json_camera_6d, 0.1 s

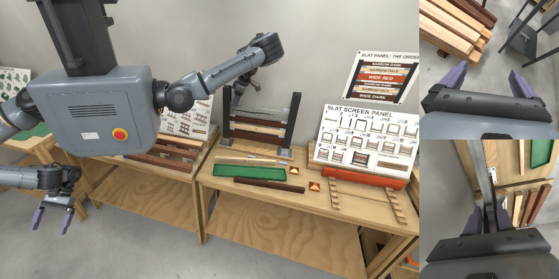R 145 -211 1200, -25 72 65, -34 56 -75, 34. L -597 333 791, -17 94 -29, -98 -19 -5, 94. Base. Camera 840, -4 -81 -58
{"right": {"position": [0.145, -0.211, 1.200], "rotation": [0.906, 0.409, -0.105, -0.341, 0.563, -0.753], "gripper": 0.034}, "left": {"position": [-0.597, 0.333, 0.791], "rotation": [0.100, -0.279, -0.955, -0.980, -0.192, -0.046], "gripper": 0.094}, "base": [0.000, 0.000, 0.000]}

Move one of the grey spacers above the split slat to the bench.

{"right": {"position": [0.145, -0.210, 1.200], "rotation": [0.907, 0.409, -0.105, -0.341, 0.564, -0.752], "gripper": 0.034}, "left": {"position": [-0.597, 0.333, 0.791], "rotation": [0.100, -0.279, -0.955, -0.980, -0.192, -0.046], "gripper": 0.094}, "base": [0.000, 0.000, 0.000]}
